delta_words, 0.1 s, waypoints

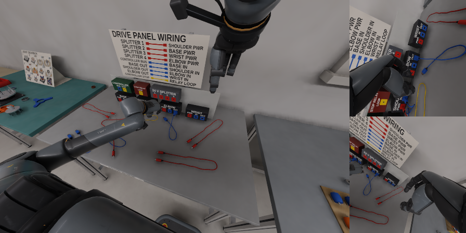R 108 154 290, 0 100 0, 35 0 94, 16, tips 17 24 124, 26 69 125, 6 44 75, -13 40 67. L -123 465 506, -19 88 44, -77 15 -62, 16, tips 17 -24 124, 25 -68 125, 6 -44 75, -13 -40 66. Base. Head 20 44. Camera 597, 0 70 72, 100 0 0

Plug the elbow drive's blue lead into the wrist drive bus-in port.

R left 1 tipaway 0 close 1t500500500i500500500m500500500r500500500 L right 34 down 48 away 35 tipnear 8 ccw 6 tipright 5 open 1t501500500i500501500m500500499r500500500 B500500500 E503500
